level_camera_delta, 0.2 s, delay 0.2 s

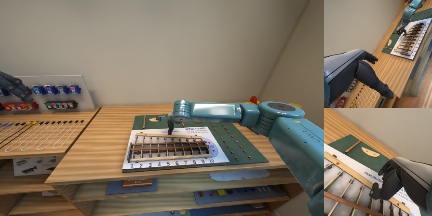R 39 418 447, -15 99 -1, 7 2 100, 16, tips 17 25 107, 17 69 108, 6 43 74. L -368 120 194, 0 100 0, -37 0 -93, 96, tips 15 12 123, 21 -106 124, 4 -106 125. Base. Head -19 32. Camera 489, 0 52 85, 100 0 0

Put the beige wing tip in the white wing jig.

R500484500500500500501t500499500i500501500m500500501 L500500500 B500500500 E500500
